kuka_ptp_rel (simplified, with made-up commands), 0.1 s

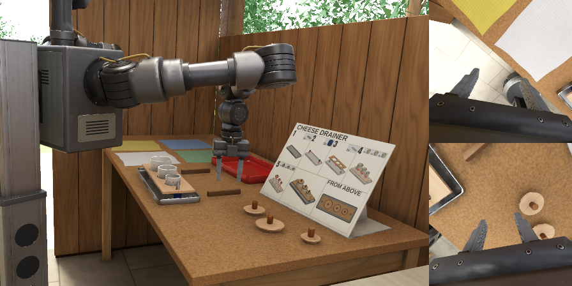R joints 109 54 -118 127 -73 1 -63, 412 -353 112, 0 0 -100, 68 -73 0, 54. L joints 120 43 -134 74 -73 27 -61, 577 479 202, 0 0 -100, 3 -100 0, 80. Torso joints 714. Base. Camera -558 -1068 458, 76 62 -19, 64 -77 6

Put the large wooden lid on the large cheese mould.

R: PTP_REL {A1 0.15, A2 2.97, A3 -0.43, A4 -1.23, A5 -0.71, A6 -0.33, A7 -3.29}
L: PTP_REL {A1 0.03, A2 0.00, A3 0.01, A4 0.05, A5 -0.02, A6 -0.01, A7 0.04}
